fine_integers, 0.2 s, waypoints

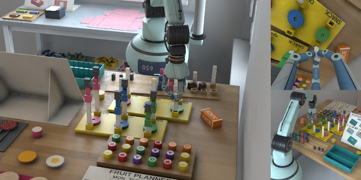R 583 188 102, 1 3 -100, 1 100 3, 7, tips 0 -10 145, 11 6 145, -10 6 146. Base. Camera 1990 338 862, -87 -19 -46, -22 98 1
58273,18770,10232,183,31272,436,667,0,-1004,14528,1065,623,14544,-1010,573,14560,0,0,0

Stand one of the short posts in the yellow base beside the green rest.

58273,18773,9532,185,31271,480,0,0,-66,14064,-321,-9,13746,386,-50,13758,-8,11,1
